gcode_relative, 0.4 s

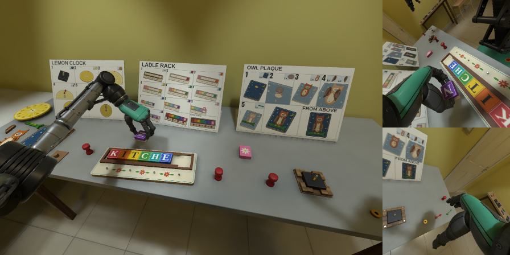R 421 -411 270, -1 0 -100, 69 -72 -1, 96, tips 15 -12 123, 21 106 124, 4 106 125, -13 107 122, -28 104 102. L 561 309 89, 1 -1 -100, 12 99 -1, 40, tips 15 -20 124, 24 -74 125, 7 -74 125, -10 -42 56, -22 -41 51. Base. Head 11 32. Camera 149 18 494, 76 17 -63, 20 -98 -3

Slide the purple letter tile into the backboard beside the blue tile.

T2 G91 G1 X-19.0 Y-75.1 Z-0.2 A-0.2 B-0.5 C-31.6 S24.9
